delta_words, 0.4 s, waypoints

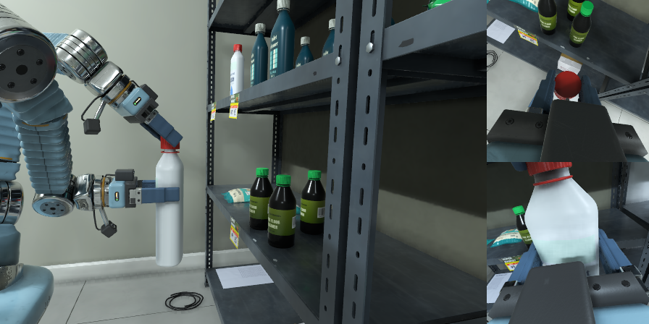R -154 138 658, 96 1 29, 29 -1 -96, 83. L -157 25 657, 63 65 42, 56 0 -83, 38. Camera 307, 0 11 99, 100 -2 0

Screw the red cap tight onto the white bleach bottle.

R up 1 tipaway 0 close 10 L up 1 tipaway 0 open 16
